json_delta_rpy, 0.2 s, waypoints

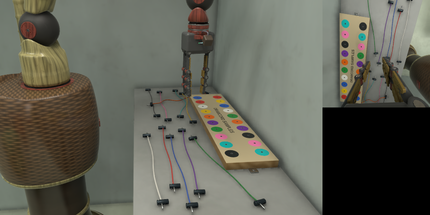R 482 -295 195, 0 0 -100, -99 11 0, 40. Base. Camera 56 -1056 475, 35 86 -37, 93 -37 0

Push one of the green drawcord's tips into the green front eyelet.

{"arm": {"position": {"x": 0.1, "y": -0.7, "z": -20.8}}}
